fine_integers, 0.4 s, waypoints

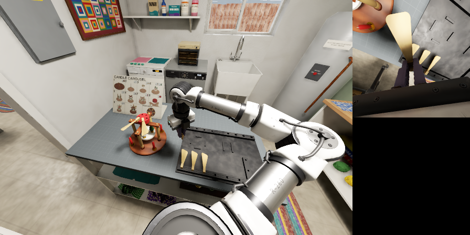R 623 73 1006, -1 -4 -100, 66 -75 3, 11. Base. Camera 252 18 1441, 73 16 -66, 21 -98 0
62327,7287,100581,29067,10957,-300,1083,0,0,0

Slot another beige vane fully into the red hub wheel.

67394,19726,105740,25632,17291,257,0,2,0,0
